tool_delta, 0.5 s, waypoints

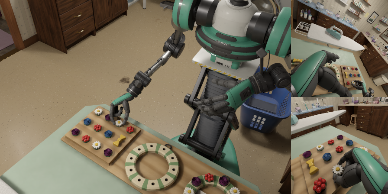R -110 979 872, 0 73 -69, -100 -1 -1, 15, tips 15 26 124, 16 68 125, 6 43 71, -10 40 63, -21 39 57. L 212 647 707, -74 44 51, 51 -12 85, 96, tips 15 12 123, 21 -106 124, 4 -106 125, -13 -107 122, -28 -104 102. Camera 1021, 1 69 73, 100 -1 0

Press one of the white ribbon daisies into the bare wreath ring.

R542490485500500500485t501514497i502485496m500500495r500500496l500500498 L501500500500500500500
